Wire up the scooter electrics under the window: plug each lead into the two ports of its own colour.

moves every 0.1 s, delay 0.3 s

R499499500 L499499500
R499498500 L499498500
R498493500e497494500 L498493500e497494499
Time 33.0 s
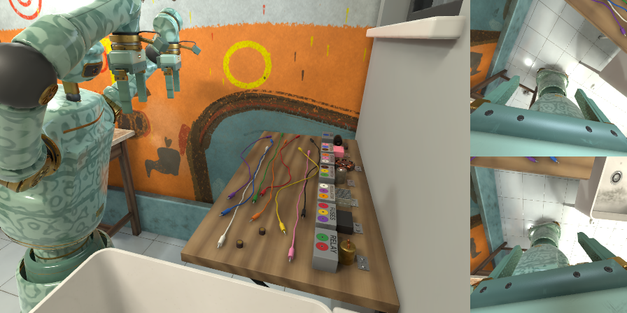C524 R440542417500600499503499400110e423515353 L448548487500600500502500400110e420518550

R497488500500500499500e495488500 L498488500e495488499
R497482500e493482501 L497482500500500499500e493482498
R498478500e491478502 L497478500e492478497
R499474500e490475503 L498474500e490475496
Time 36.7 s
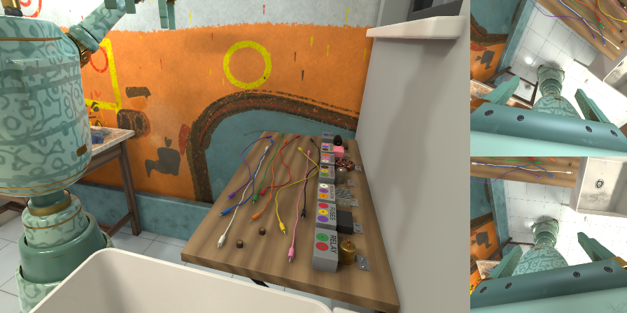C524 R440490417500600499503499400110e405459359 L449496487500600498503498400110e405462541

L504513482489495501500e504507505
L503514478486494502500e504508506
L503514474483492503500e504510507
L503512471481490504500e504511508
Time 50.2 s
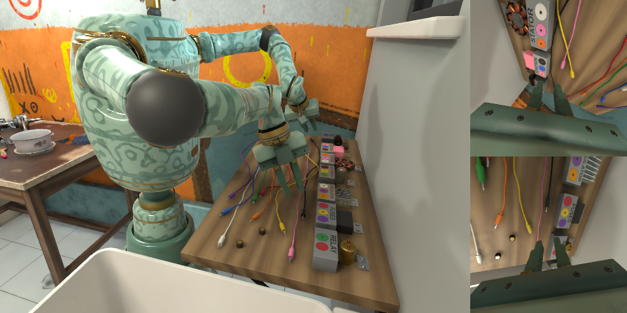C524 R535585387534592481594468513022e484521334 L572583496544578544411529536022e533504533

R492520510475507511500 L495524510510477511500e500540472
R493519509483504507500 L495523510507484507500e499533479
R494518507491502503500 L496519509504492503500
R495511503 L498511505
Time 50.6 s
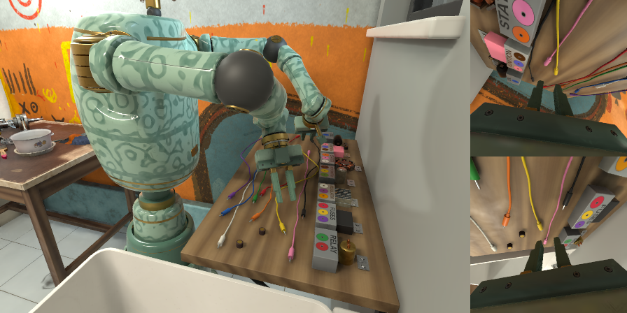C524 R532594391513578439599492511022e507518362 L570593500506572569400507501022e537514516

hold
L500500500
R500500500 L500499500500500500500
hold
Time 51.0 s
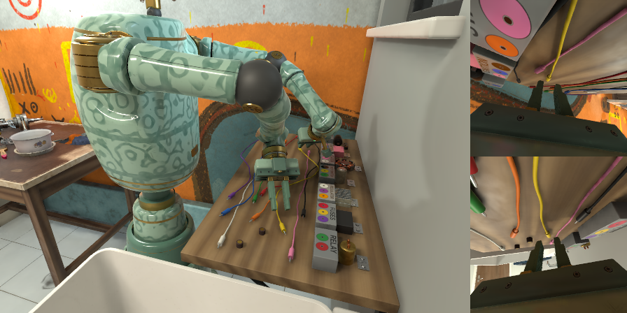C524 R530601393506567426600500508022e511522377 L569601504489567574401500485022e536525510

hold
R500501495 L498501505
R500502489500499500500 L497502510e500504512
R500504484500498501500 L497503515500499500500e499507518
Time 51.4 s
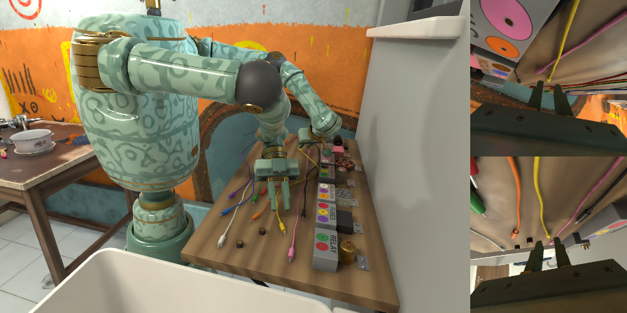C524 R530601393506567426600500508022e511522377 L569601504489567574401500485022e536525510

R501506482500498501500 L497505517500498500500
R501509486 L498509513
R500511493 L499511506
R499510497 L499509502
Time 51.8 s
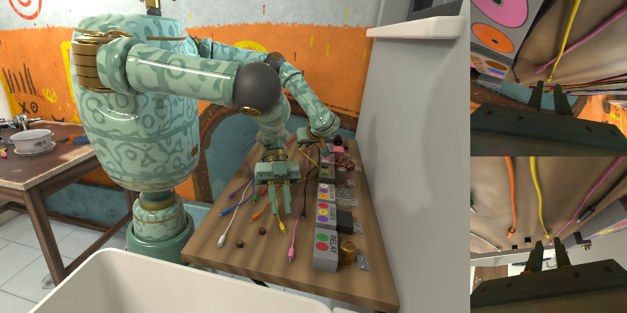C524 R530602389506567426600501509022e510523373 L568602507489567573401500485022e536526514

R499507500 L499507500
R499505500 L500505500
R500504500 L500504500
hold
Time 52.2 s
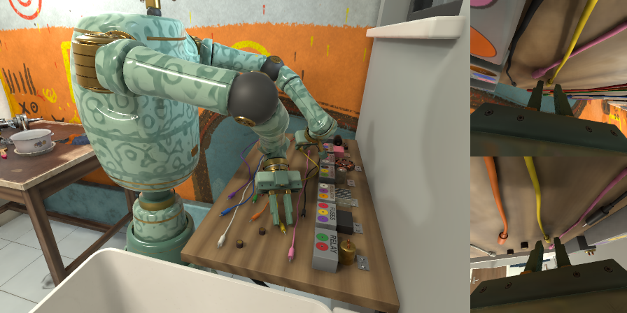C524 R530607385507567426599501510022e509527370 L568606511488567573401500484022e535529516

hold
R500503500500500500478 L500503500500500500478
hold
R499502500501500501500
